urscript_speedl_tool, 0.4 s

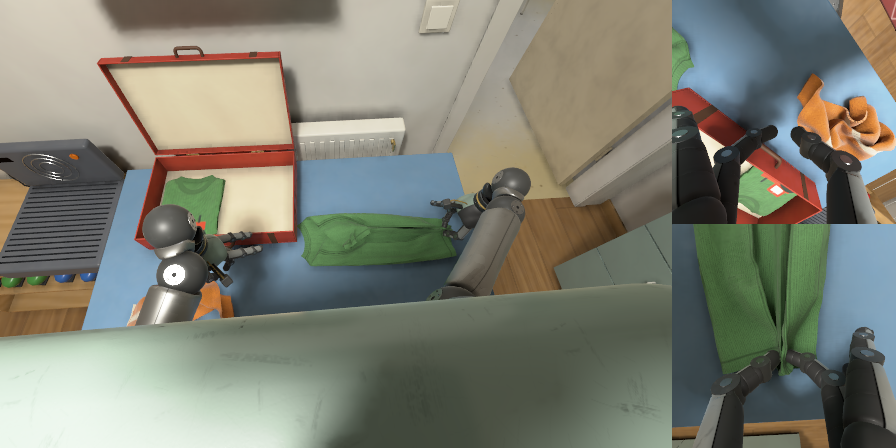R 322 791 372, -31 95 -2, -6 0 100, 3, tips 0 -13 145, 23 84 143, 0 8 147, -23 78 145. L -271 678 208, 0 100 -1, -72 -1 -69, 14, tips 0 17 145, 23 -100 131, 0 -15 147, -23 -102 129. Base. Head -5 64. Camera 820, 0 90 44, 100 0 0

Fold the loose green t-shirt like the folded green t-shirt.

speedl(in_tool([-0.011, -0.002, -0.011, 0.02, -0.03, -0.01]), a=5) # right
rq_move(255) # right
set_thumb([0.000, 0.000, 0.000]) # right
set_index([0.000, 0.000, 0.000]) # right
set_middle([0.000, 0.000, 0.000]) # right
set_ring([0.000, 0.000, 0.000]) # right
speedl(in_tool([0.000, 0.000, 0.000, 0.00, 0.00, 0.00]), a=5) # left
rq_move(226) # left
set_thumb([0.000, 0.000, 0.000]) # left
set_index([0.000, 0.000, 0.000]) # left
set_middle([0.000, 0.000, 0.000]) # left
set_ring([0.000, 0.000, 0.000]) # left
set_base([0.000, 0.000, 0.000])
set_head([0.00, 0.00])
